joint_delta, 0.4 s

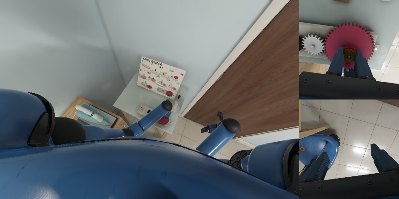R joints 38 -14 128 0 -107 134, 299 -385 171, 9 -7 -99, 14 -99 8, 94. L joints -42 9 84 0 -93 -158, 385 -57 65, 0 0 -100, -33 -94 0, 26. Torso joints 778. Base. Head 9 62. Camera 93 11 905, 46 8 -88, 16 -99 0

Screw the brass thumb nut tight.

R500501499500500500500 L500501497500502440510 B500500500 E499500
